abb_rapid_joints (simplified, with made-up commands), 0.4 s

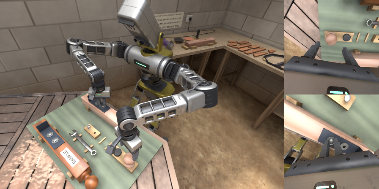R joints 105 29 -102 112 -79 80 -142, 379 -71 111, 0 0 -100, 67 -74 0, 16. L joints 117 42 -119 85 -69 83 27, 503 254 156, 0 0 -100, -17 -99 0, 74. Torso joints 323. Base. Camera 711 467 726, -60 -45 -66, -62 78 3
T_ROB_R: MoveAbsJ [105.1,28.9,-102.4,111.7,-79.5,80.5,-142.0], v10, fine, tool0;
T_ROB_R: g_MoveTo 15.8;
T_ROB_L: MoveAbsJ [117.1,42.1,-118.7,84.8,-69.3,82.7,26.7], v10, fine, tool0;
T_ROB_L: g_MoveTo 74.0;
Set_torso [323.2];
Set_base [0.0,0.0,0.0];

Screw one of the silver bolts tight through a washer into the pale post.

T_ROB_R: MoveAbsJ [105.5,28.9,-102.8,111.7,-79.3,80.2,-130.5], v10, fine, tool0;
T_ROB_R: g_MoveTo 0.0;
